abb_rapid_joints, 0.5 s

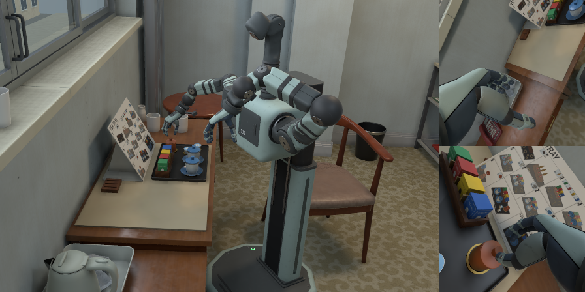R joints 93 122 66 69 40 -38 -129, 167 -671 736, 8 6 -100, 100 1 8, 32, tips 12 17 104, 20 62 105, 5 62 105, -8 34 55. L joints 157 53 74 126 67 -42 -51, 333 156 1075, -12 13 -98, -64 75 18, 70, tips 13 2 105, 17 -81 105, 3 -81 105, -11 -81 102. Torso joints 630. Base. Camera 1013 1326 1678, -45 -79 -42, -88 48 4
T_ROB_R: MoveAbsJ [93.3,122.0,65.7,69.4,40.3,-38.4,-129.4], vmax, fine, tool0;
T_ROB_R: g_MoveTo 32.3;
T_ROB_R: Set_thumb [12.1,16.9,104.4];
T_ROB_R: Set_index [20.3,61.7,105.3];
T_ROB_R: Set_middle [5.5,62.0,105.4];
T_ROB_R: Set_ring [-8.2,34.0,55.2];
T_ROB_L: MoveAbsJ [157.2,52.7,73.7,126.5,67.4,-41.8,-51.4], vmax, fine, tool0;
T_ROB_L: g_MoveTo 70.4;
T_ROB_L: Set_thumb [12.5,2.2,104.7];
T_ROB_L: Set_index [17.2,-80.9,105.2];
T_ROB_L: Set_middle [3.5,-80.6,105.4];
T_ROB_L: Set_ring [-10.6,-81.1,102.0];
Set_torso [630.4];
Set_base [0.0,0.0,0.0];

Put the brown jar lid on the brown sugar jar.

T_ROB_R: MoveAbsJ [87.8,132.9,83.7,96.6,47.6,-26.3,-117.6], vmax, fine, tool0;
T_ROB_R: g_MoveTo 68.8;
T_ROB_R: Set_thumb [12.7,-2.2,104.5];
T_ROB_R: Set_index [20.3,80.6,105.4];
T_ROB_R: Set_middle [5.5,80.9,105.5];
T_ROB_R: Set_ring [-8.9,33.9,55.5];
T_ROB_L: MoveAbsJ [157.2,52.6,73.7,126.4,67.4,-41.8,-51.4], vmax, fine, tool0;
T_ROB_L: g_MoveTo 70.6;
T_ROB_L: Set_thumb [12.3,2.9,104.5];
T_ROB_L: Set_index [17.1,-80.9,104.9];
T_ROB_L: Set_middle [3.5,-80.5,105.4];
T_ROB_L: Set_ring [-10.4,-81.0,102.1];
Set_base [0.1,0.0,0.0];
